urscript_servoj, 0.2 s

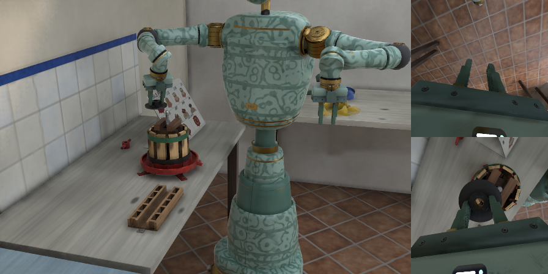R joints 95 46 -97 101 -141 134 127, 423 -296 321, -19 -32 -93, -85 53 0, 39. L joints 60 83 -57 122 125 -114 104, 342 394 326, -1 0 -100, -48 88 0, 32. Torso joints 451. Base. Camera 1781 845 821, -78 -52 -35, -55 84 -2
servoj([1.6509, 0.8103, -1.6974, 1.7694, -2.4584, 2.3341, 2.2251]) # right
rq_move(164) # right
servoj([1.0509, 1.4496, -0.9910, 2.1330, 2.1845, -1.9840, 1.8120]) # left
rq_move(181) # left
set_torso([0.451])
set_base([0.000, 0.000, 0.0000])

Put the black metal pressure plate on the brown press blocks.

servoj([1.6930, 0.7285, -1.6793, 1.7566, -2.3853, 2.4054, 2.3876]) # right
rq_move(255) # right
servoj([1.0517, 1.4520, -0.9897, 2.1353, 2.1860, -1.9834, 1.8120]) # left
